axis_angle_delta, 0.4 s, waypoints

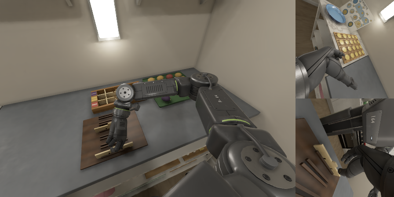R 366 -42 936, 11 56 -82, -98 21 1, 21, tips 13 22 104, 20 56 106, 5 56 105, -8 34 55, -18 33 50. L 422 606 1056, 69 -67 -25, -50 -70 50, 81, tips 13 10 103, 18 -89 104, 3 -90 105, -11 -90 102, -24 -88 86. Base. Head -33 42. Camera 123 -44 1357, 63 -40 -67, -54 -84 0

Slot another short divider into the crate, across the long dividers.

right position: 0.0 0.0 -3.0; gripper: 2.2; thumb: 0.0 0.0 0.0; index: 0.0 0.1 0.0; middle: 0.0 0.0 0.0; ring: 0.0 0.0 0.0; little: 0.0 0.0 -0.1
left position: 0.0 0.0 0.0
base: 0.0 0.0 0.0
